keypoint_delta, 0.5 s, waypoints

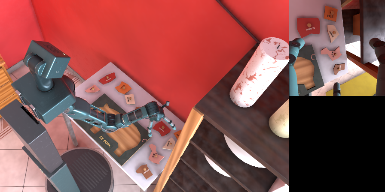R 212 1504 702, 35 91 -24, 11 -29 -95, 148, tips 0 -84 153, 72 42 153, -72 42 153. Base. Camera 1736, 7 86 51, 100 -8 0

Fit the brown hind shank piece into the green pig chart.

R450547409533475485551492555t500515500i482490500m519489500 B500500500
